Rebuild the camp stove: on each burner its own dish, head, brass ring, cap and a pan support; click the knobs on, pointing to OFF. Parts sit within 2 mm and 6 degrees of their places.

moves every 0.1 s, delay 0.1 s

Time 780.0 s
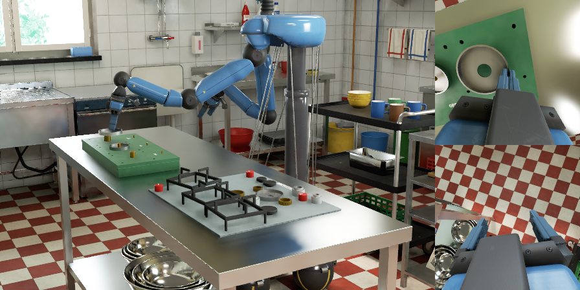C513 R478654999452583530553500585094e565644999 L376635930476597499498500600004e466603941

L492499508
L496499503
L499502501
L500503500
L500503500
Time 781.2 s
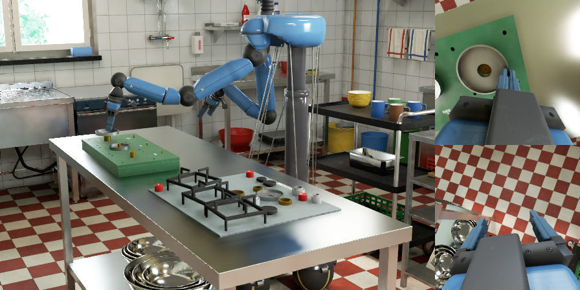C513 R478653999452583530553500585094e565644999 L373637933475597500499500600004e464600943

L500501500
L501503500
L501504500
L500505500
L500506500
L500508500
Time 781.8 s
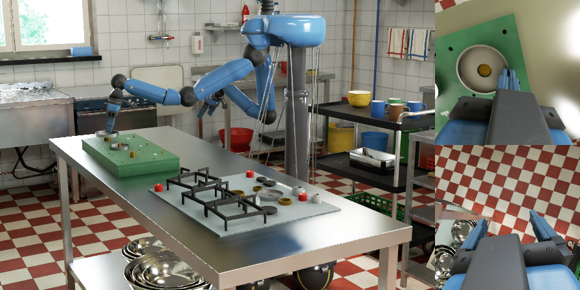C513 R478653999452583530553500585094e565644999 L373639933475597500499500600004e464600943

L500510500
L501510500
L501508500
L500505500
hold
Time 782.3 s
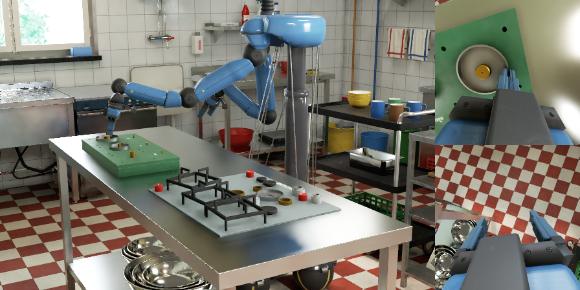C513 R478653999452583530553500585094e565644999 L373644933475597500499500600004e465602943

hold
L501500500500500500513
hold
hold
hold
hold
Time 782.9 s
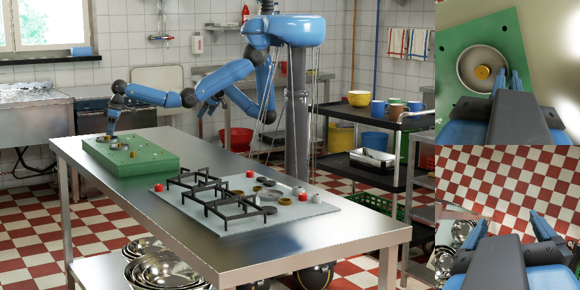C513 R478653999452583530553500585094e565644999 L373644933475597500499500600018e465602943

hold
L500499500
L500496500
L500492500
L500486500
L500482500
